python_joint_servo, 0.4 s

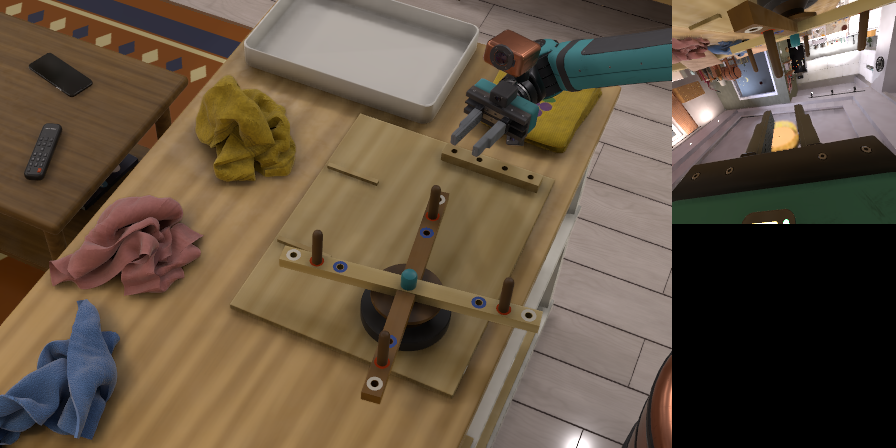R joints 35 10 116 89 92 -126, 692 -165 191, 53 85 0, -85 53 0, 30. Camera 788 1028 1348, 6 -65 -76, -99 -11 2
arm.servo_j([0.605, 0.175, 2.019, 1.546, 1.608, -2.197])
arm.gripper.move(0.030)

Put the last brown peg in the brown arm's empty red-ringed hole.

finish()
